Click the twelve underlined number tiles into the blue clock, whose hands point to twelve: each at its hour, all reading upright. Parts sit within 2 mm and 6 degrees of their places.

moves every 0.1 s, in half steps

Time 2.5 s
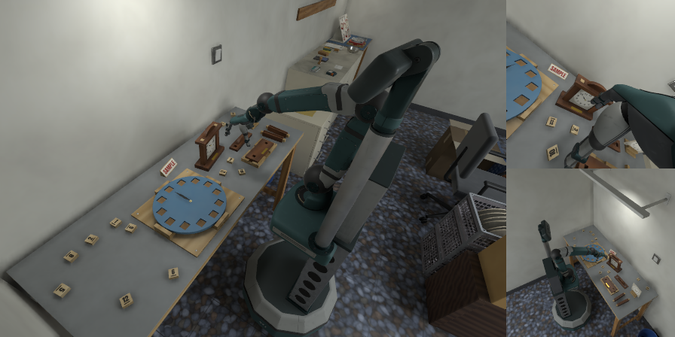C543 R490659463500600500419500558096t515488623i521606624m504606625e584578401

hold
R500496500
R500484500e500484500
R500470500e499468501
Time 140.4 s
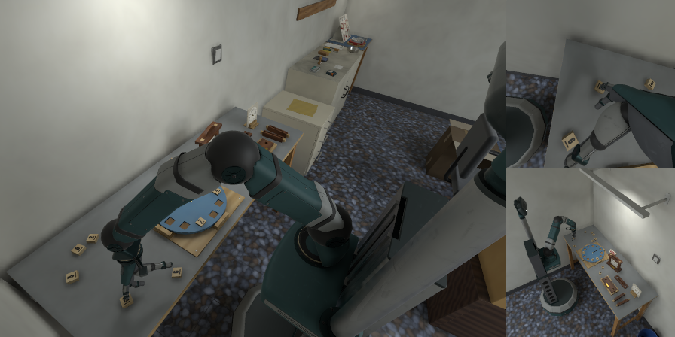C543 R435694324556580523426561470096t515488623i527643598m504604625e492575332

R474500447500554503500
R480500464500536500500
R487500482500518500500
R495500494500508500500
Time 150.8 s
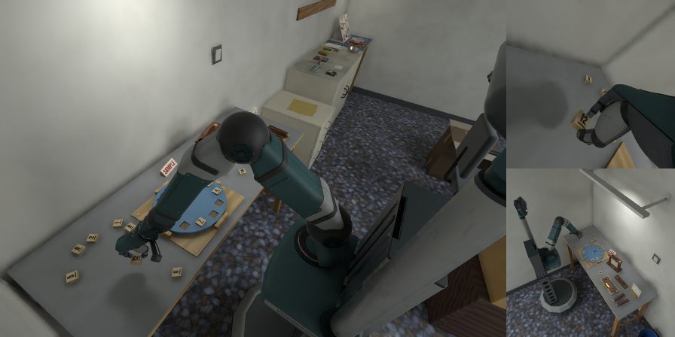C543 R417695346500600508400500497014t515526624i515566625m507544563e496570343

R506500628500526500500
R507500627500528500500
R507500627498528501500
R507500627500526500500
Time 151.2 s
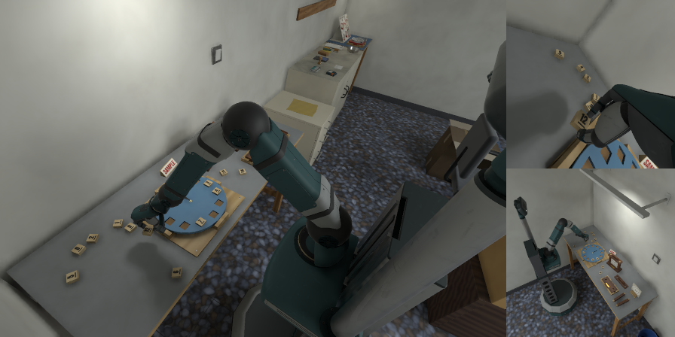C543 R418695372501600506402500517015t515526624i515566625m507545563e497571354

R507500627500524500500
R507500627500524500500
R507500627500524500500
R509500626500524500500
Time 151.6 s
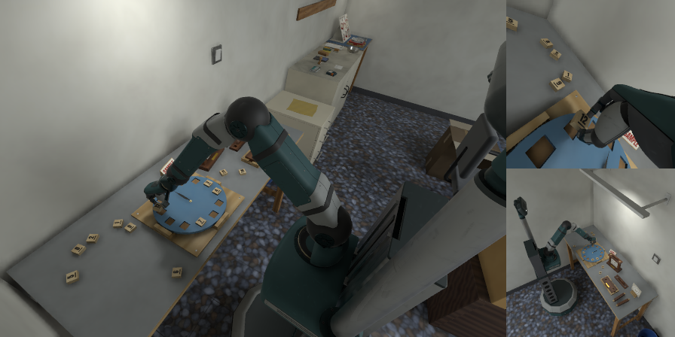C543 R419695399502600505406500535015t515526624i515566625m507545563e498575366

R509500623500522500500
R509500610501520502500
R506502591501516502500
R504506561500510500500
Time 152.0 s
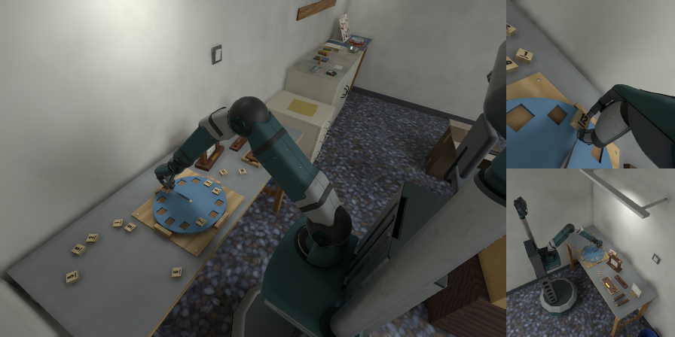C543 R421695422502600504413500549015t515526624i515566625m507545563e498580376

R503510531
R503508513501502502500
R503508503
hold
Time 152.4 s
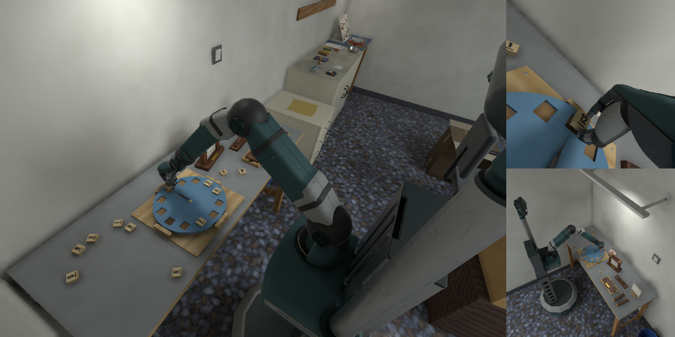C543 R421697426502600504414500551015t515526624i515566625m507545563e498582378

hold
hold
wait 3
R499502498
R499506498
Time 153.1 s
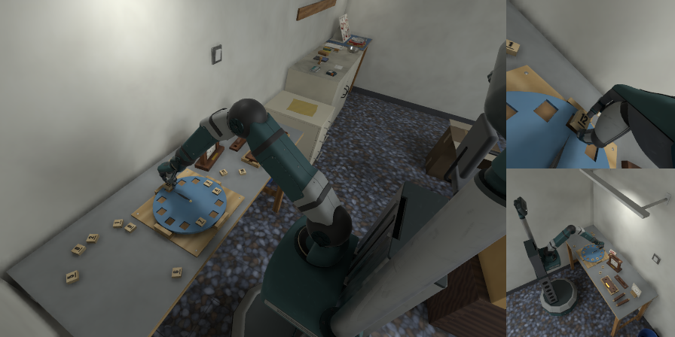C543 R421698426502600504414500551015t515526624i515566625m507545563e498582378

R499510498
R500514500
R500514500
R500510500
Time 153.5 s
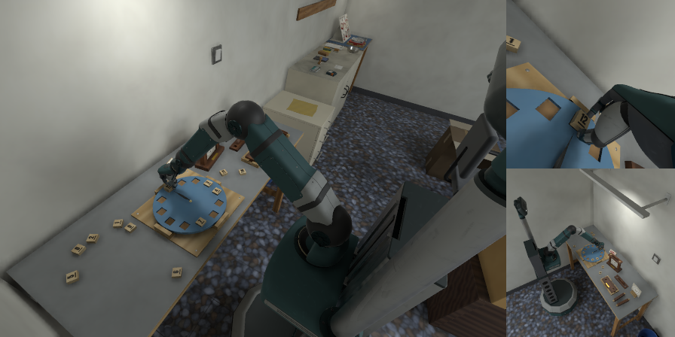C543 R421701426502600504414500551015t515526624i515566625m507545563e497584379

hold
hold
R500500500
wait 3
Rt501504499i501496499
R500498500t499500500i500499500
Rt500498500i500502500
R500498500t500496500i500504500
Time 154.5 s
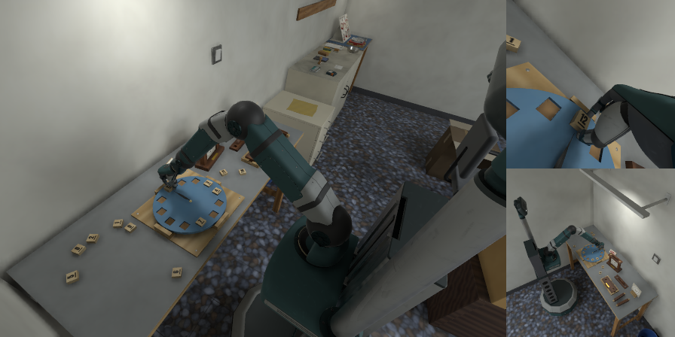C543 R421701426502600504414500551017t515524624i515567625m507545563e497584379

R500494500t500496500i500504500
R502490499i500504500m500500501
R503486497499500498500m500499505
R506484495496500495500m500498507
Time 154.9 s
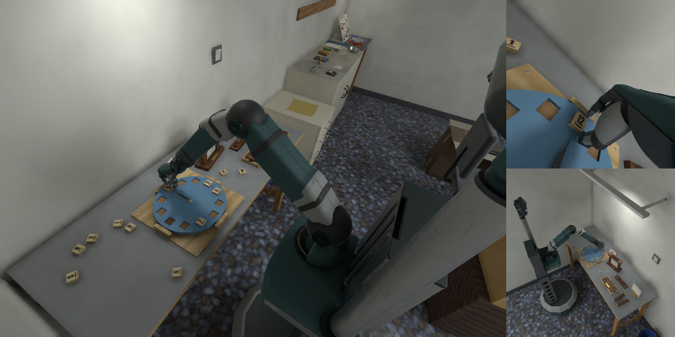C543 R421699426503600504414500551022t515521624i515572625m507544564e497583378

R511486488495498491500i500501500m500499507
R516492482491498486500m500500506
R516498482491500486500
R513500484493500488500m500500503
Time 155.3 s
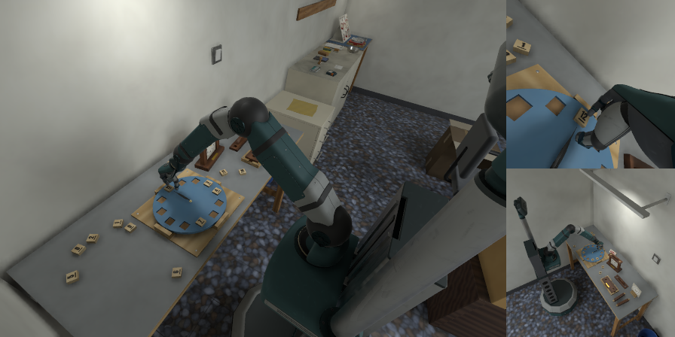C543 R425697422511599499414510550023t515521624i515573625m507543573e498580377

R508506491
R503512497
R500518500499500498500
R500520500
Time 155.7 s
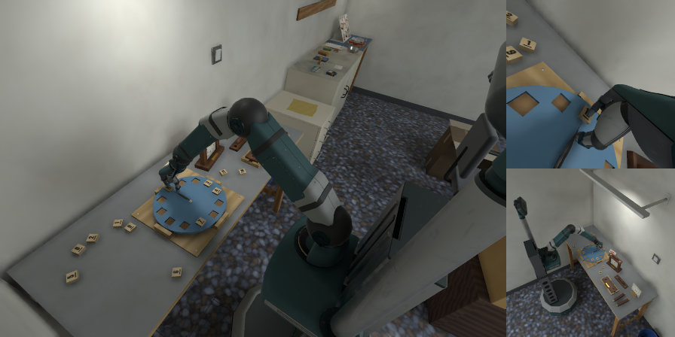C543 R425698421513599497414513549022t515521624i515572625m507543574e498581377

R502522499
R503522497i499503501
Ri500504501
R506520498i500505502
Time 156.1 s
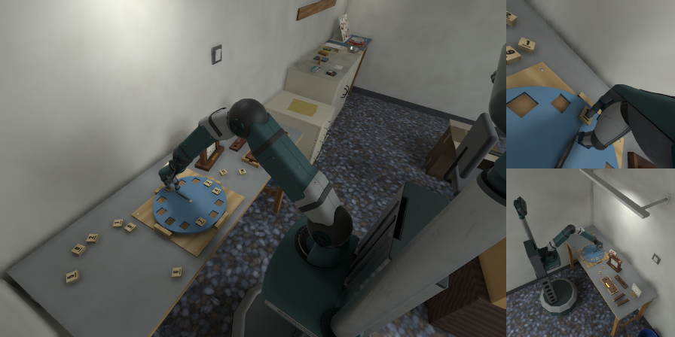C543 R425699421512599497414512550021t515521624i515570624m507543574e498582377

Ri500506502
hold
Rt500495500i500513501
R504512499t500493500i500516501
R503504497i500518501
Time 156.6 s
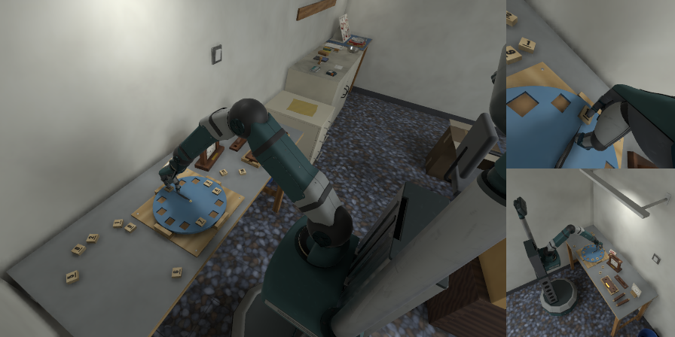C543 R426699421513599497414512550026t515517624i515572625m507543574e498581377

R497494497500498497500i500518501
R489488491502494499500i501516500
R467490470506484501500i501505499
R445494447511472501500i500494500
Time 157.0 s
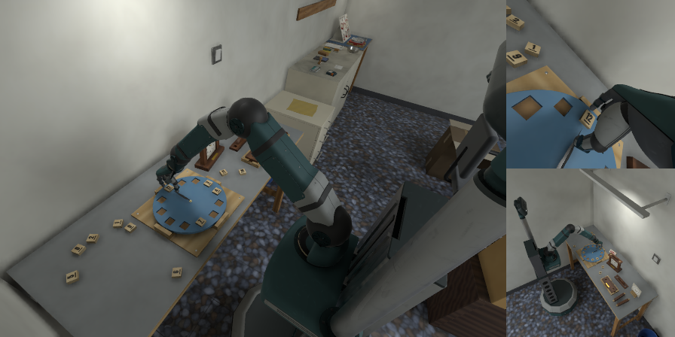C543 R422697418513599500411512544038t515514624i516590626m507543574e497580375

R424498425515462503500i499491500
R411500413518456506500i499492500
R407500408519454505500
R406500406521454506500
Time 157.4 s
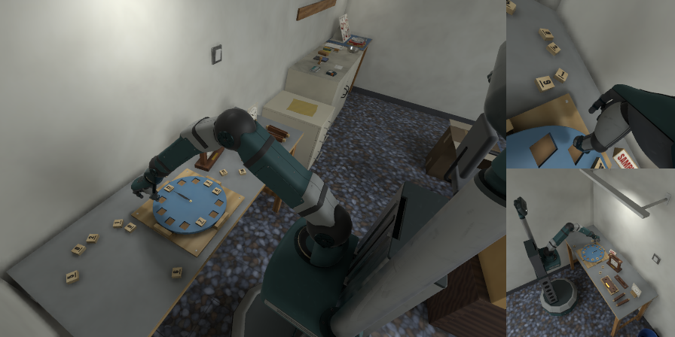C543 R404696401508598516401506515034t515513624i515581625m507543574e490584367

R406504406519458507500
R413506411518462509500
R434520430515470508500
R455534452509480505500
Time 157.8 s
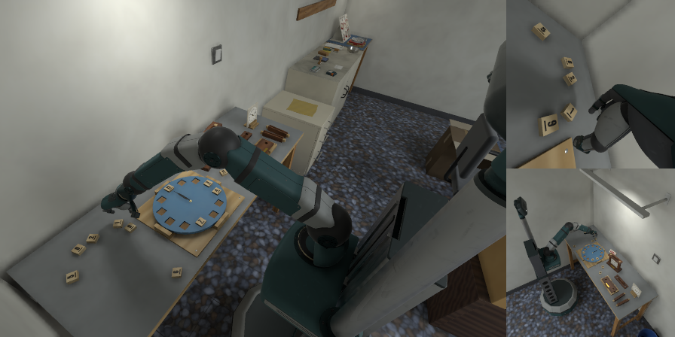C543 R385698385497595530401501487033t515513624i515580625m507543574e482592358

R477534475505490503500
R491526489
hold
R502504499
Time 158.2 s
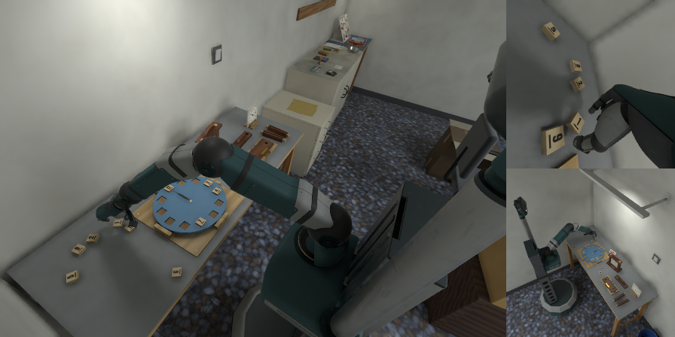C543 R382704381494594532402500482033t515513624i515580625m507543574e479597357

hold
R500500500
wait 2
R500502500t500503500i500495500
R497506500
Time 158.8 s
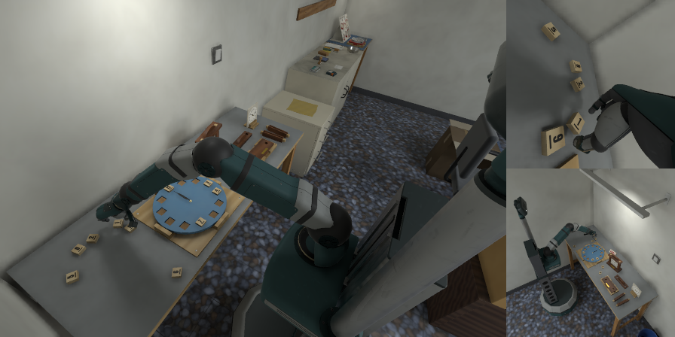C543 R382704381494594532402500483032t515514624i515579625m507543574e479597357

R494518499t500503500i500495500
R496528501t500504500i500495500
R497524500t500504500i500494500
R500514500t500504500i500494500
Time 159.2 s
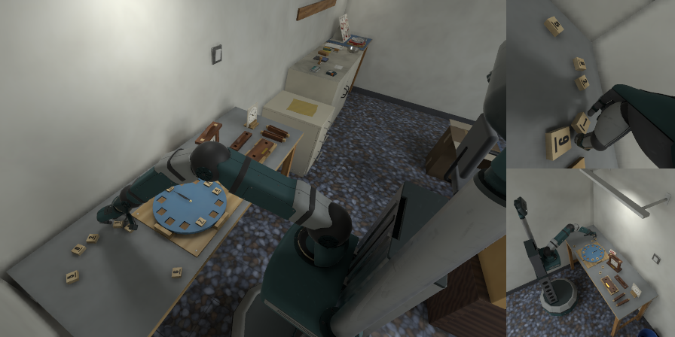C543 R381709381494595532402500483024t515518624i515572626m507543574e478601357

R500506500t500504500i500494500
Rt500504500i500494500
Rt500504500i500494500
Rt500504500i500494500
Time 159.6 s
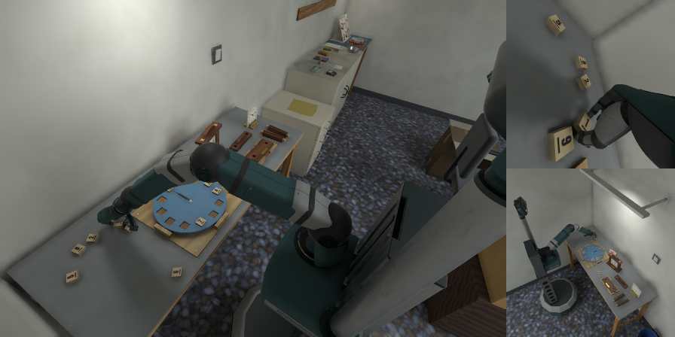C543 R381710381494594532402500483017t515522624i515566626m507543574e478602358

Rt500501500i500498500
Rt500505499i501495498m500500499
Rt501509498i502491497m500500497
Rt501510498i502491497
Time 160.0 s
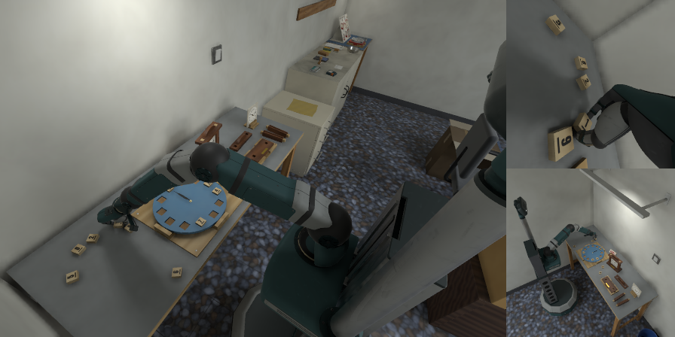C543 R381710381494594532402500483015t515523624i516564625m507543572e478602358

Rt501510498i501490498m500500497
R500500500493508498500m500500497
R500500503486516499500m500500497
R499500506477530498500m500500497
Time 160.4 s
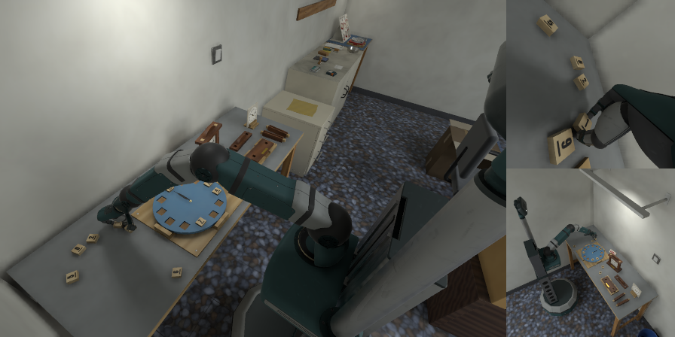C543 R381710381497597526400499491015t515524624i515564626m507543569e477602358

R498500507467540499500
R498500507466546500500m500500497
R501502507467544504500
R501502504475534505500m500500497
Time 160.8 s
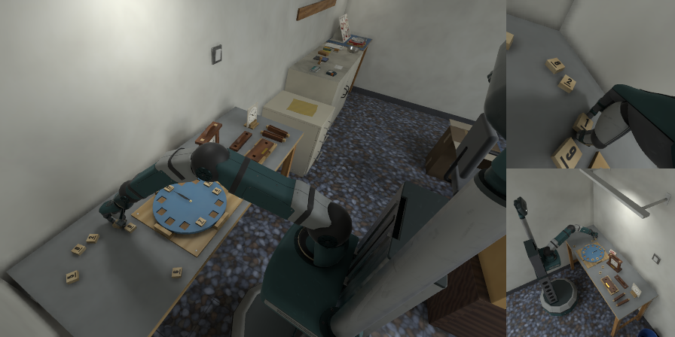C543 R381710382500600501403500524015t515524624i515564626m507543566e477603360

R503498503484522503500
R501488502491512502500
R501472502m500501498
R501448502
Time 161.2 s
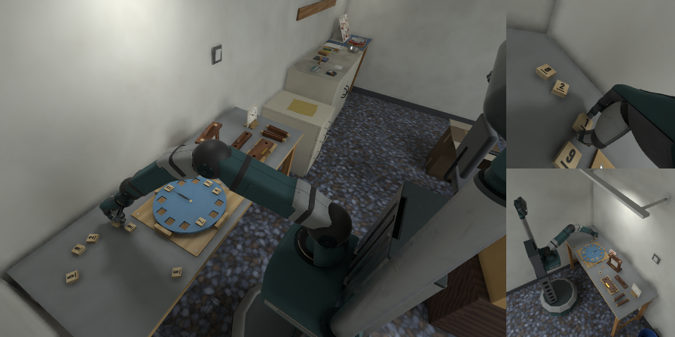C543 R381705382499600496405500532015t515524624i515564626m507544563e478601360

R504430505
R518444519503500500500
R535470539504502499500
R555488563506504498500
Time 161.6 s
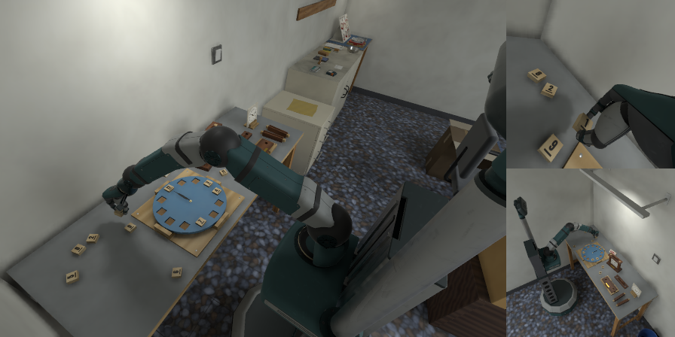C543 R387695388499600498406499533015t515524624i515564626m507544562e483592361

R574496579506506498500
R582500585507508496500
R583500590507508496500
R583500593507508496500
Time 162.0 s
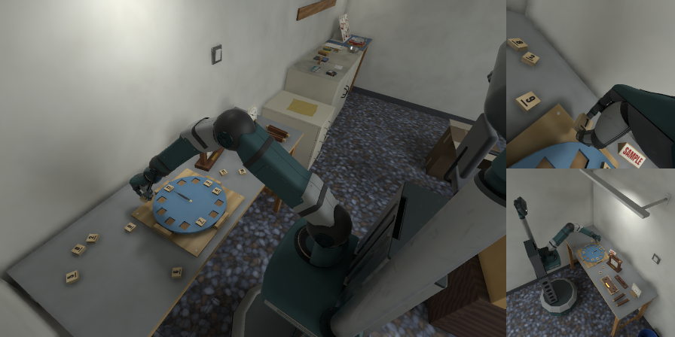C543 R405695407501600504408499538015t515524624i515564626m507544562e491584368

R583500593507508496500
R585500593506510495500
R583500593506510495500
R575502583506508495500
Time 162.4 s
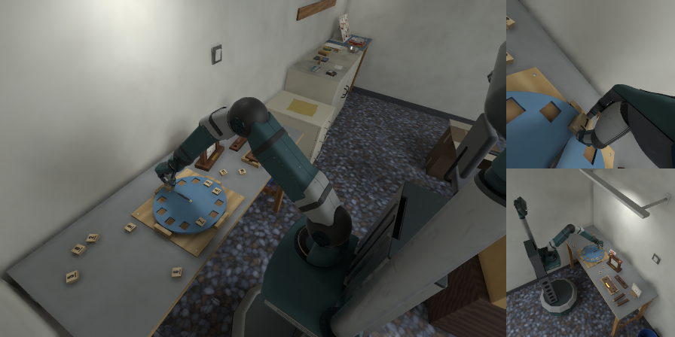C543 R423695426504600509411500545015t515524624i515564626m507544562e498580376

R565502571507506496500
R543506548505504496500
R522510526502504499500
R510510512
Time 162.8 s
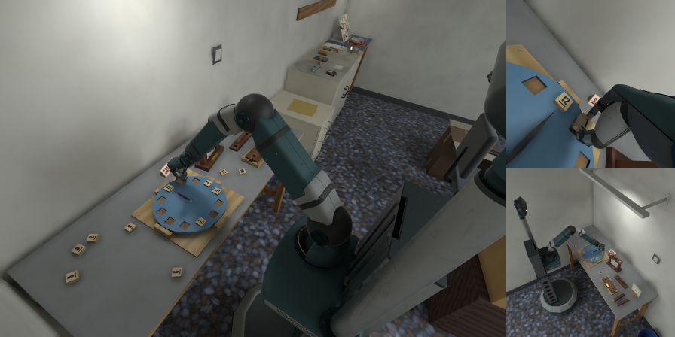C543 R431697435506599511412500548015t515524624i515564626m507544562e502580381

R504506505
R501502502
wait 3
R500500500
hold
hold
R498500501
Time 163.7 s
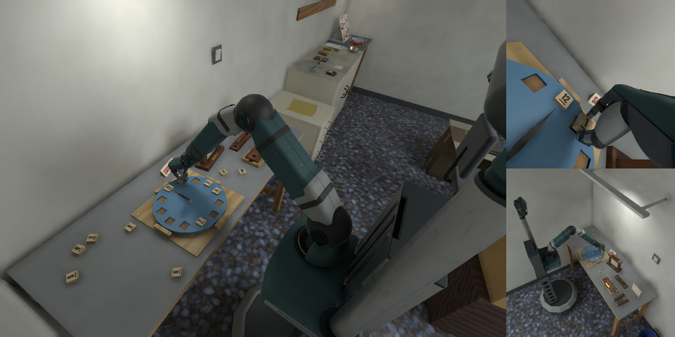C543 R431698435506599511412500548015t515524624i515564626m507544562e502580381

R500502503
R498508504
R497512503498502501500
R498514501
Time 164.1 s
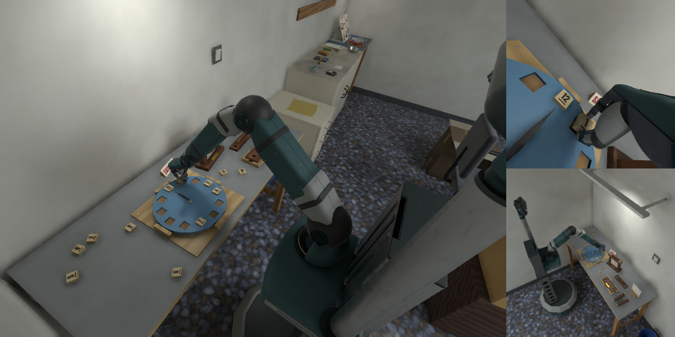C543 R430699435506599511413500549015t515524624i515564626m507544562e501582382

R500514500
R502510499
hold
R500504500
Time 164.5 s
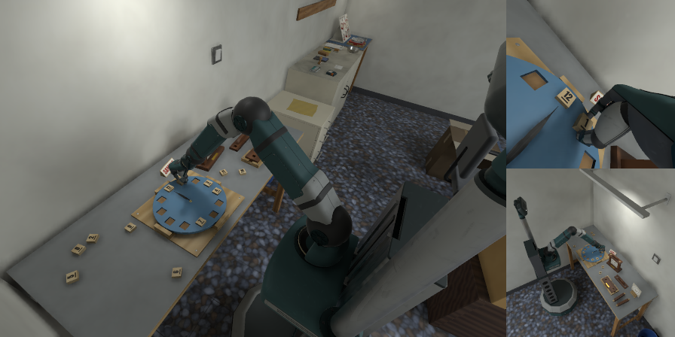C543 R430701435506599511413500549015t515524624i515564626m507544562e500583382

hold
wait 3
R500498500t500505499i501495499
Rt500501500i500499500
R500498500t500498500i500502500
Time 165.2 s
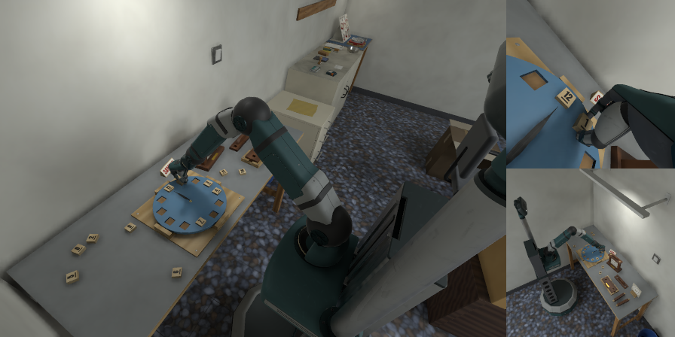C543 R430701435506599511413500549016t515523624i515564626m507544562e500583383

R501498502t500496500i500504500
R501494502t500493500i500510499m500500502
R502490499499500498500t500495500m500499506
R503484497t501500500i500505500m499500507
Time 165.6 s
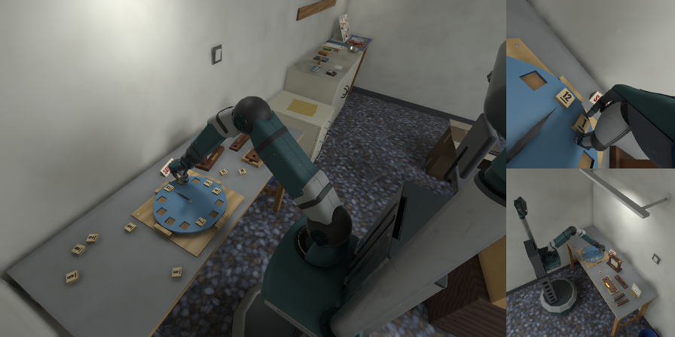C543 R431700435506599510413500549026t515517624i515573625m507544565e501582382

R506480498497500497500t500503500i500501500m499500506
R515486493492500491500i500499500m500500506
R523492486490500488500m500500502
R523496486490500488500m500500502
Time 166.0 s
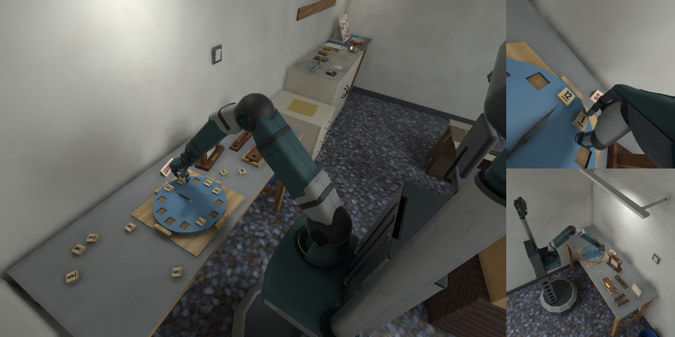C543 R434697433512599506413507549024t515520624i515574625m506544572e503579381

R519500489491502489500m500500502
R512506495
R504514499497500497500
R500520500
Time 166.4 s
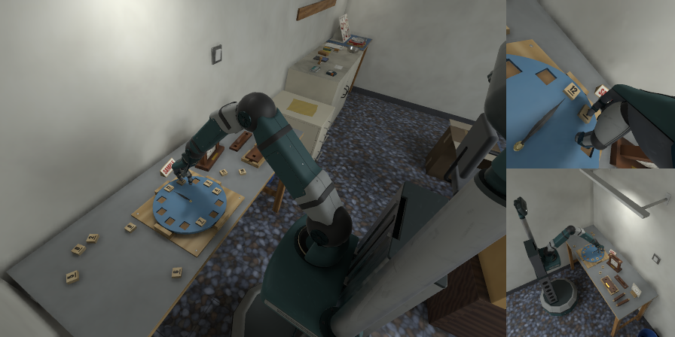C543 R437698432517599502414514549023t515520625i515573625m506543574e503579381

R500522500
R503524497
Ri500503501
R506522498
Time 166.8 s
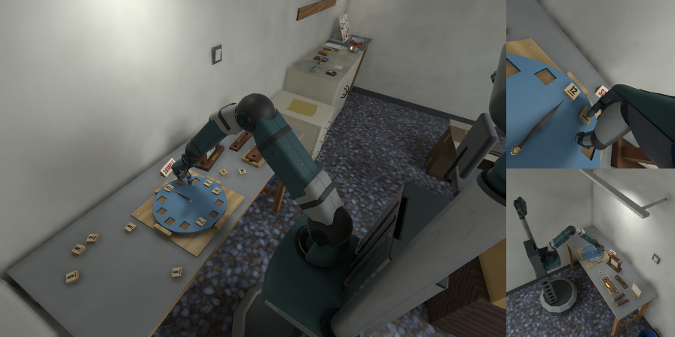C543 R436699432515599503414512549022t515520625i515570624m506543574e502580382

Ri501505502
hold
Ri501506502
Rt500495500i501513501
R505514496t500493500i501516501
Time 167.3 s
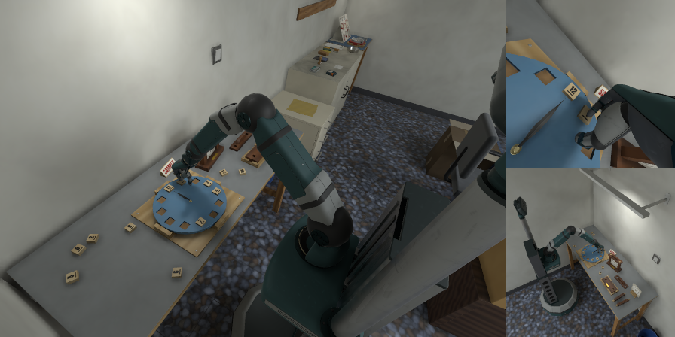C543 R436699432515599503414512549025t515518625i515571625m506544574e502580382

R503506497t500494500i501518501
R499496496i501518501
R492488491499500498500i501517500
R478490471497498503500
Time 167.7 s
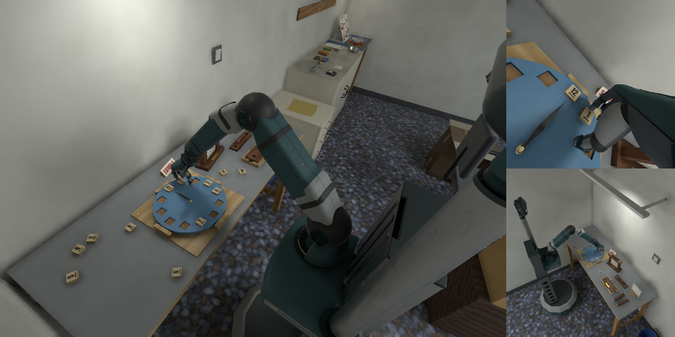C543 R435697430516599501414513549038t515513625i516590626m506544574e503579381

R462494448497498505500i499495500
R443498425495498509500i499491500
R430500410495498512500i499491500
R426500403493498514500
